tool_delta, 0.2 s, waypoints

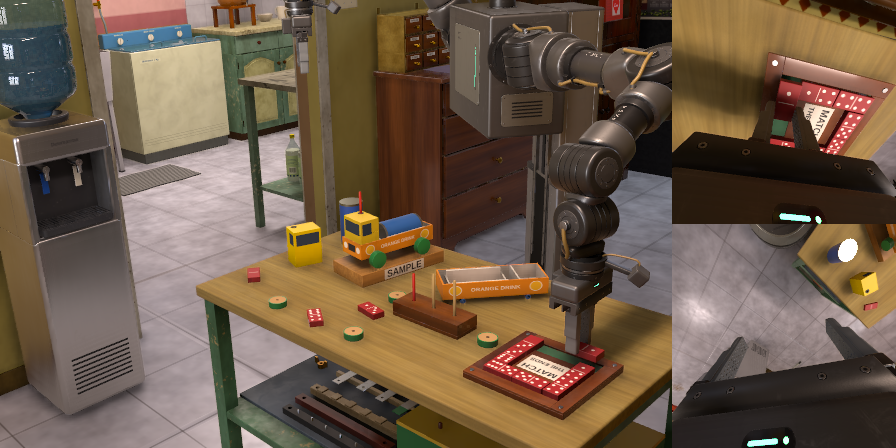R -94 271 1918, 0 100 0, 10 0 -99, 110. L 360 618 1108, 0 100 0, -72 0 -69, 25. Base. Camera 666, -2 34 94, 100 5 0

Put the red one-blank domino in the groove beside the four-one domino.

R500500500 L500500507500500500475
